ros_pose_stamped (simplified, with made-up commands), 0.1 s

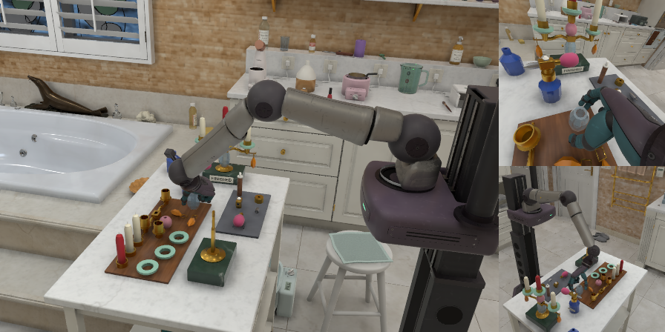R 654 -231 865, 35 -29 -89, -64 -77 0, 60, tips 15 10 124, 24 84 125, 6 84 125, -10 40 66, -22 39 60. Base. Camera 311 981 1602, 12 -89 -44, -99 -15 4
pose: {position: {x: 0.6543, y: -0.2313, z: 0.8646}, orientation: {x: 0.914, y: -0.331, z: 0.220, w: 0.079}}
gripper: {position: 0.0596}
thumb: {thumb_x: 0.0151, thumb_y: 0.0097, thumb_z: 0.1244}
index: {index_x: 0.0237, index_y: 0.0844, index_z: 0.1254}
middle: {middle_x: 0.0060, middle_y: 0.0842, middle_z: 0.1252}
ring: {ring_x: -0.0102, ring_y: 0.0403, ring_z: 0.0661}
little: {little_x: -0.0216, little_y: 0.0394, little_z: 0.0596}
base: {forward: 0.0000, left: 0.0000, turn_left: 0.000}

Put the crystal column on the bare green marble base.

pose: {position: {x: 0.6544, y: -0.2312, z: 0.8642}, orientation: {x: 0.914, y: -0.331, z: 0.221, w: 0.079}}
gripper: {position: 0.0498}
thumb: {thumb_x: 0.0151, thumb_y: 0.0157, thumb_z: 0.1244}
index: {index_x: 0.0237, index_y: 0.0794, index_z: 0.1254}
middle: {middle_x: 0.0060, middle_y: 0.0791, middle_z: 0.1252}
ring: {ring_x: -0.0098, ring_y: 0.0403, ring_z: 0.0660}
little: {little_x: -0.0211, little_y: 0.0397, little_z: 0.0589}
